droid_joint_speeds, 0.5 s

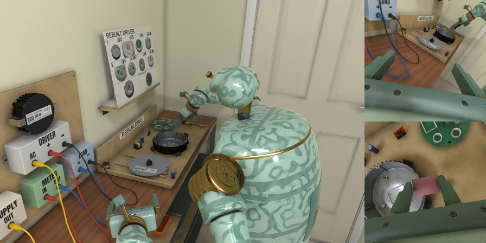R joints 81 68 -58 122 -148 101 20, 554 -329 104, 52 -2 -85, -4 -100 0, 49. L joints -40 34 61 144 -69 66 -71, 329 300 147, 63 -75 -19, -75 -66 10, 110. Torso joints 202. Base. Camera -96 767 677, 46 -79 -40, -86 -51 3

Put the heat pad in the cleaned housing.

[-0.01, -0.30, -0.20, 0.07, -0.07, -0.10, -0.02, 0.59, 0.00, 0.00, 0.01, 0.00, 0.00, 0.00, 0.00, 0.00, -0.001, 0.000, 0.000, 0.000]
